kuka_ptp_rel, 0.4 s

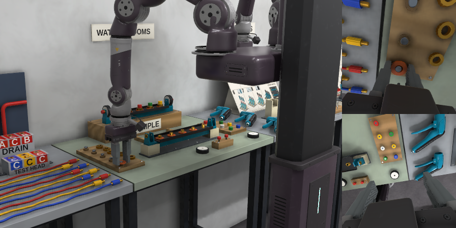R joints 28 27 19 109 0 25 -28, 377 -356 1076, 0 0 -100, 0 -100 0, 94. L joints 28 48 61 68 5 2 -33, 333 332 834, 1 0 -100, 0 -100 0, 32. Torso joints 883. Base. Camera -739 1107 1298, 71 -66 -23, -68 -73 0

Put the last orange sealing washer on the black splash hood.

R: PTP_REL {A1 0.08, A2 -0.01, A3 0.01, A4 0.03, A5 0.05, A6 -0.04, A7 -0.12}
L: PTP_REL {A1 -1.20, A2 -10.14, A3 -0.20, A4 9.14, A5 -2.03, A6 1.16, A7 3.24}
L: GRIP(0.0)
